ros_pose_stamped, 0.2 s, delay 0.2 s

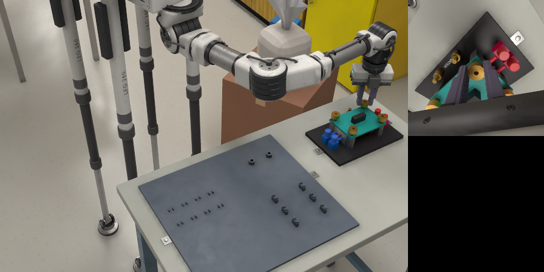R 704 322 82, 0 0 -100, 73 68 0, 23. Base. Camera 1257 -886 1038, -54 52 -66, 70 72 0
pose: {position: {x: 0.7044, y: 0.3224, z: 0.0818}, orientation: {x: 0.397, y: 0.918, z: 0.002, w: 0.000}}
gripper: {position: 0.0233}
base: {forward: 0.0000, left: 0.0000, turn_left: 0.000}

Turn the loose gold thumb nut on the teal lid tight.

pose: {position: {x: 0.7052, y: 0.3189, z: 0.0817}, orientation: {x: 0.772, y: 0.636, z: 0.002, w: 0.001}}
gripper: {position: 0.0171}
base: {forward: -0.0001, left: -0.0001, turn_left: 0.000}
